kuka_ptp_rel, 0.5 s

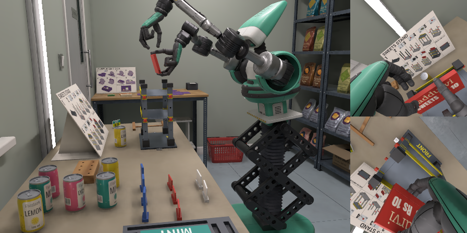R joints 125 2 -88 72 81 -84 -112, 598 97 1182, 96 8 -27, -28 3 -96, 80, tips 16 -2 124, 24 92 125, 6 93 125, -10 42 56, -22 42 51. L joints 124 18 -67 47 72 -103 26, 616 151 1263, -14 -1 -99, -99 0 14, 28, tips 15 -25 124, 24 -68 125, 6 -68 125, -10 -40 66, -22 -39 60. Torso joints 218. Base. Camera 702 1538 1229, -13 -97 -20, -99 13 -2

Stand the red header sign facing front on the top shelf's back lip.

R: PTP_REL {A1 -0.03, A2 0.12, A3 0.00, A4 0.07, A5 0.00, A6 0.03, A7 -0.03}
R: GRIP(65.1)
L: PTP_REL {A1 -0.03, A2 -1.46, A3 -0.13, A4 -1.37, A5 -0.34, A6 0.48, A7 0.10}
